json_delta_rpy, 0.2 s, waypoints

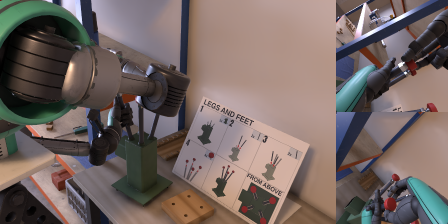R 419 80 391, 15 -14 -98, 99 4 14, 30, tips 14 24 124, 24 69 125, 7 69 125, -10 41 58, -22 41 52. L 480 47 319, 94 -26 21, -28 -95 11, 0, tips 63 -98 78, 23 -43 56, 5 -45 53, -13 -44 53, -28 -41 61. Base. Camera -284 -741 897, 66 58 -48, 66 -75 1

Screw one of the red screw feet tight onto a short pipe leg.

{"right": {"position": {"x": -0.5, "y": -1.3, "z": -0.3}, "rotation": {"roll": -0.2, "pitch": -0.1, "yaw": 0.0}, "grip": 0.36, "thumb": {"thumb_x": 0.5, "thumb_y": -2.6, "thumb_z": 0.0}, "index": {"index_x": 0.0, "index_y": 1.9, "index_z": 0.0}, "middle": {"middle_x": 0.0, "middle_y": 2.6, "middle_z": 0.0}, "ring": {"ring_x": -0.1, "ring_y": 0.1, "ring_z": 0.1}, "little": {"little_x": 0.8, "little_y": 0.5, "little_z": -0.5}}, "left": {"position": {"x": -1.5, "y": -1.9, "z": -1.5}, "rotation": {"roll": 0.4, "pitch": 1.2, "yaw": 0.3}, "thumb": {"thumb_x": 1.1, "thumb_y": 2.2, "thumb_z": 2.4}, "index": {"index_x": 0.2, "index_y": -1.7, "index_z": -0.1}, "middle": {"middle_x": 0.0, "middle_y": -1.7, "middle_z": -0.5}, "ring": {"ring_x": -0.1, "ring_y": -1.4, "ring_z": -2.1}, "little": {"little_x": 0.0, "little_y": -0.3, "little_z": -1.0}}, "base": {"forward": 0.0, "left": -0.1, "turn_left": 0.0}}
